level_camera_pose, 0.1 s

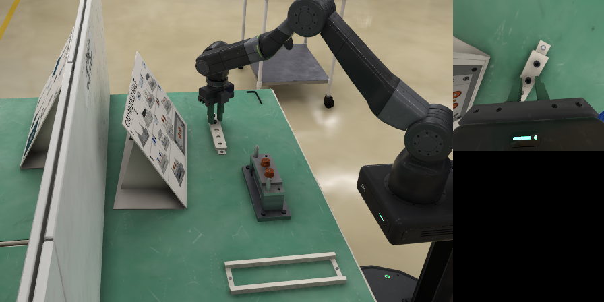R 2 885 1487, 0 100 0, 78 0 63, 26. Base. Camera 917, 2 56 83, 100 -4 0
R500721622500600500578500563026 B500500500

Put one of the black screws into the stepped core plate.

R500721622500600500578500563000
